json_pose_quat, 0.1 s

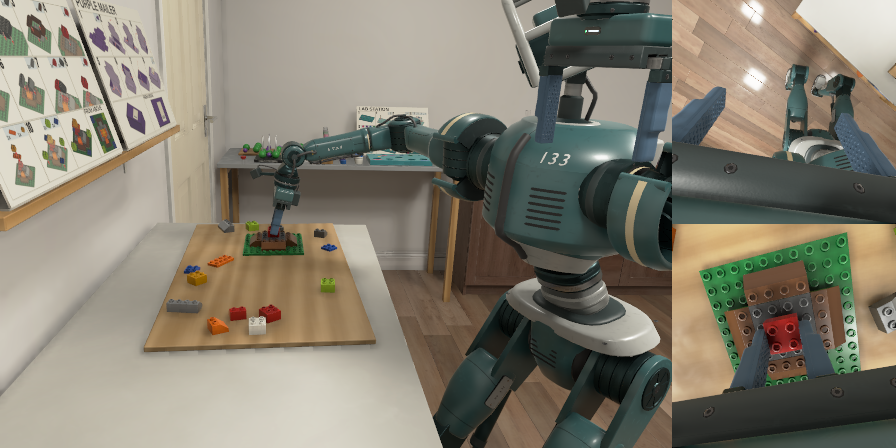R 309 -665 863, 21 -10 -97, -37 -93 1, 30. L 323 276 1235, 0 0 -100, 0 -100 0, 110. Base. Camera 826 656 1310, -45 -84 -29, -89 46 3
{"right": {"position": [0.309, -0.665, 0.863], "rotation": [0.029, 0.975, -0.185, 0.116], "gripper": 0.030}, "left": {"position": [0.323, 0.276, 1.235], "rotation": [0.002, 1.000, 0.000, 0.001], "gripper": 0.110}, "base": [0.000, 0.000, 0.000]}

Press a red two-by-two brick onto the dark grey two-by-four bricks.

{"right": {"position": [0.309, -0.665, 0.854], "rotation": [0.020, 0.976, -0.184, 0.111], "gripper": 0.017}, "left": {"position": [0.325, 0.273, 1.236], "rotation": [0.000, 1.000, 0.000, 0.000]}}
